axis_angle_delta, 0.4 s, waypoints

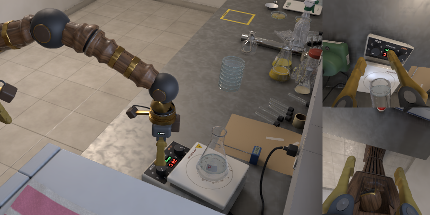R 362 54 1233, 0 0 -100, 0 -100 0, 100. L 618 360 1035, 1 0 -100, -39 92 0, 56. Camera 893 -273 1716, -32 73 -61, 90 43 4

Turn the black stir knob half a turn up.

right position: -0.1 0.0 0.0; rotation: 0.55 -0.84 0.04 0.1
left position: -5.7 0.6 7.2; rotation: -0.17 0.99 -0.04 0.5; gripper: 10.0
